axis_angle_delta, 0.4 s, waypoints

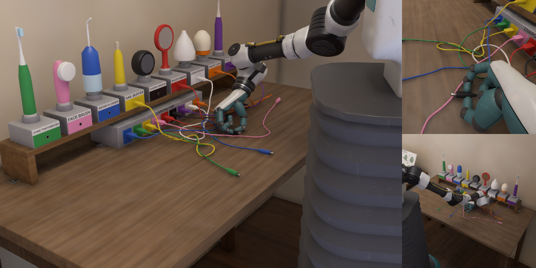R 333 -476 -3, -23 47 -85, 89 45 0, 0, tips 18 34 106, 26 54 108, 7 44 64, -9 40 57, -21 40 52. Base. Camera 203 827 533, 16 -91 -38, -99 -16 -1

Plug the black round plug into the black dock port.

position: 0.3 -0.6 0.0; gripper: 0.0; thumb: 0.1 0.9 -0.5; index: -0.5 -1.0 -0.7; middle: 0.0 0.1 -0.2; ring: -0.1 0.1 -0.1; little: 0.0 0.0 0.0
base: 0.0 0.0 0.0
